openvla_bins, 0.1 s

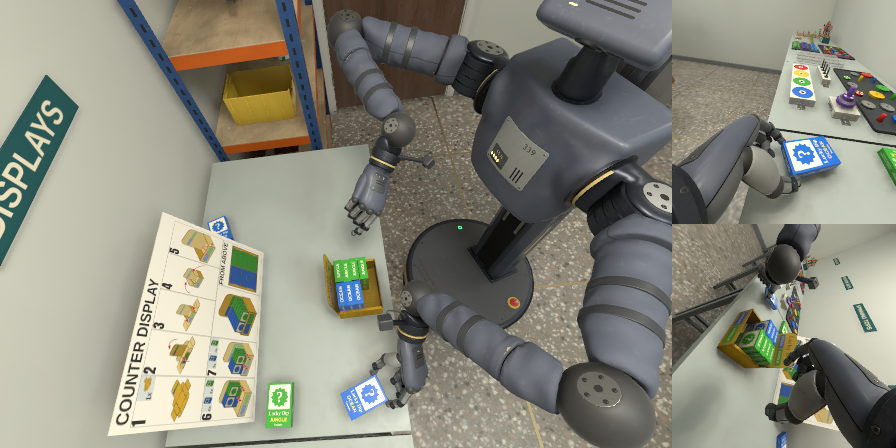R 49 -15 767, -46 47 75, -7 82 -56, 44, tips 15 7 124, 15 87 125, 6 44 74, -10 40 66, -21 39 59. L 102 356 697, -52 65 55, -44 -76 48, 34, tips 15 -12 124, 15 -79 125, 6 -44 70, -10 -40 61, -21 -40 55. Base. Camera 829, -11 -49 -87

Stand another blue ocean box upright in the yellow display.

128 128 128 128 128 128 115 128 128 128 128 128 128 128 128 128 128 128 128 128 128 128 130 121 126 130 128 114 51 128 128 128 128 128 128 128 128 127 128 128 127 128 129 127 128 128 128
